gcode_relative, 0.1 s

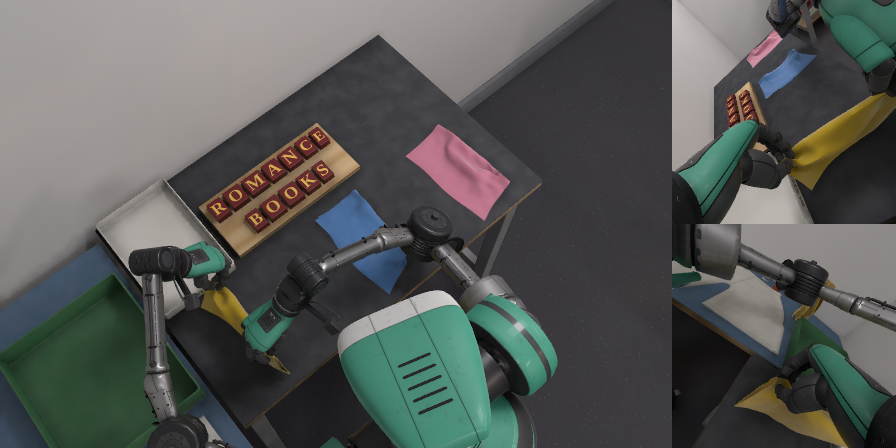R 410 155 122, -2 15 -99, 1 99 15, 0, tips 16 44 122, 23 55 126, 6 53 124, -10 43 56, -22 42 51. L 602 157 124, -1 15 -99, 1 99 15, 0, tips 17 -45 122, 25 -56 126, 6 -58 123, -10 -43 56, -22 -42 51. Base. Camera -12 260 1520, 36 -25 -90, -64 -77 -4

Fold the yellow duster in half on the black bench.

T1 G91 G1 X0.5 Y1.3 Z0.7
T2 G91 G1 X0.1 Y0.5 Z0.6
